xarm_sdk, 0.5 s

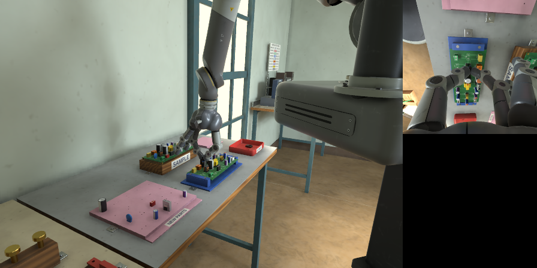R 547 197 93, 5 4 -100, 72 69 6, 0, tips 0 -11 175, 30 100 175, 0 11 176, -30 99 175. Base. Camera -321 455 419, 93 -26 -26, -27 -96 1
arm.set_servo_cartesian([546.6, 197.4, 92.6, 176.4, 0.4, 133.6])
arm.set_gripper_position(0)
arm.move_thumb(0.0, -11.4, 174.8)
arm.move_index(30.3, 99.5, 174.9)
arm.move_middle(0.0, 11.2, 176.3)
arm.move_ring(-30.3, 99.5, 174.9)
base.move(0.0, 0.0, 0.0)

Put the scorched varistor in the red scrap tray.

arm.set_servo_cartesian([643.6, 105.2, 101.9, 172.6, 0.1, 124.1])
arm.move_thumb(0.0, 10.5, 163.8)
arm.move_index(30.3, 99.2, 175.1)
arm.move_middle(0.0, -20.3, 158.5)
arm.move_ring(-30.3, 99.1, 175.1)
base.move(0.2, 0.0, 0.0)
